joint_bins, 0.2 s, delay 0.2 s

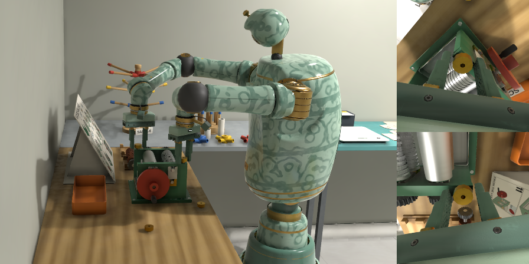R joints 104 26 -107 85 -110 90 -78, 539 -134 157, 0 0 -100, 95 32 1, 36. L joints 102 17 -103 113 116 -93 74, 380 23 155, 1 0 -100, 75 66 0, 36. Torso joints 312. Base. Camera 503 1817 708, -9 -97 -25, -100 8 5

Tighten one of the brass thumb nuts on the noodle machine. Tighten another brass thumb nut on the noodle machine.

126 129 131 128 125 130 163 33 124 129 133 128 128 121 96 33 128 128 128 128
